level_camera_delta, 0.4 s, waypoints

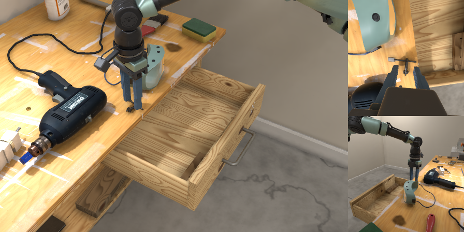R -92 651 757, 0 100 1, 69 1 -73, 32. Camera 1522, 1 68 73, 100 -2 0

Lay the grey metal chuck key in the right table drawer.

R500517500500499500500
